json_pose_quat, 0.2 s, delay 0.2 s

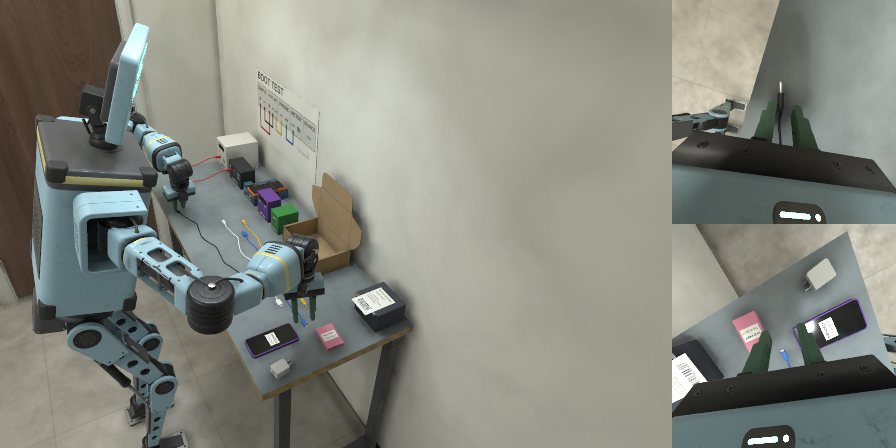R 421 -501 966, -7 -26 -96, -96 27 0, 36. L 303 322 885, -3 34 -94, 99 12 1, 22. Base. Camera -29 -1261 1907, 47 67 -57, 85 -53 7
{"right": {"position": [0.421, -0.501, 0.966], "rotation": [0.107, 0.599, -0.789, 0.082], "gripper": 0.036}, "left": {"position": [0.303, 0.322, 0.885], "rotation": [0.126, -0.653, -0.737, -0.117], "gripper": 0.022}, "base": [0.000, 0.000, 0.000]}

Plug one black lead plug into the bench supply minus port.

{"left": {"position": [0.301, 0.323, 0.883], "rotation": [0.130, -0.632, -0.755, -0.113]}}
